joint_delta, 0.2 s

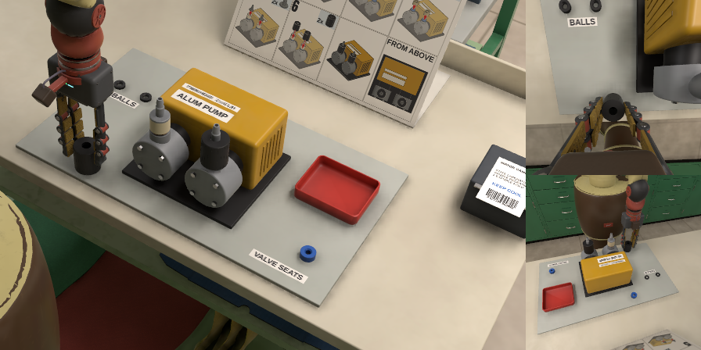R joints -8 8 46 109 0 17 6, 426 58 857, 0 0 -100, 5 -100 0, 42. Torso joints 270. Camera -322 -680 1880, 61 33 -72, 55 -83 9

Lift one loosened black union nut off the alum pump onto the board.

R500501502500500497500491
